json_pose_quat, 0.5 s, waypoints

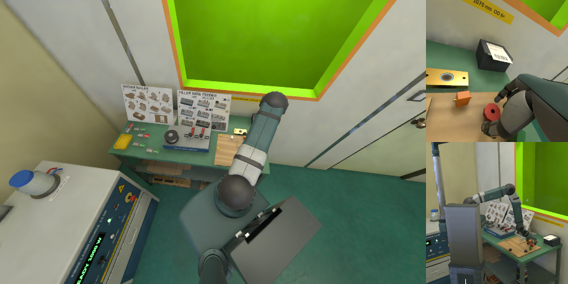R 333 -475 890, 25 4 -97, 14 -99 -1, 29, tips 15 16 124, 16 77 126, 6 44 74. Base. Head -35 56. Camera -1 132 1797, 46 -32 -83, -57 -82 0
{"arm": {"position": [0.333, -0.475, 0.890], "rotation": [0.012, -0.989, -0.069, -0.129], "gripper": 0.029, "thumb": [0.015, 0.016, 0.124], "index": [0.016, 0.077, 0.126], "middle": [0.006, 0.044, 0.074]}, "base": [0.000, 0.000, 0.000], "head": [-0.609, 0.976]}

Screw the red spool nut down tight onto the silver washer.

{"arm": {"position": [0.332, -0.476, 0.880], "rotation": [0.011, -0.989, -0.071, -0.130], "middle": [0.006, 0.044, 0.075]}}
